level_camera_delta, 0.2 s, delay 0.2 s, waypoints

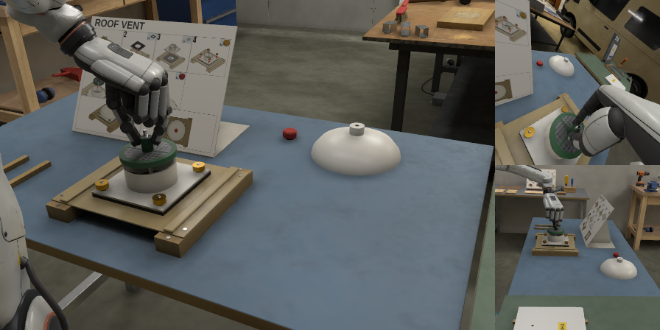R -204 387 855, 2 100 -1, 100 -2 -5, 5, tips 21 48 177, 22 84 178, 10 64 89, -14 61 80, -31 60 72. Base. Camera 526, -2 47 88, 100 4 0

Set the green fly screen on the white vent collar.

R500510500500500500495t501514496i502486496m500499500r500500500l501499501 B501500500
